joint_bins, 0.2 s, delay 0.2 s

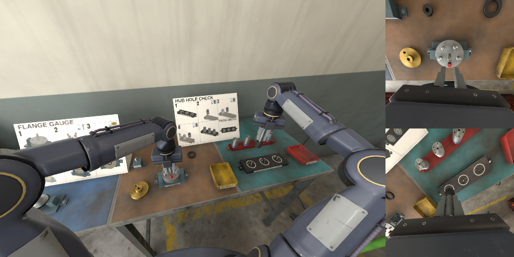R joints 45 31 66 65 -49 103 -150, 485 -380 186, 0 0 -100, -39 -92 0, 15. L joints -28 22 6 96 -20 74 43, 401 51 111, 0 0 -100, 3 -100 0, 20. Torso joints 437. Base. Camera 59 -10 584, 80 -8 -60, -10 -99 0

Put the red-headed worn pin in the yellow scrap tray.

128 128 128 128 128 128 128 0 129 131 127 133 126 120 129 47 128 128 128 128
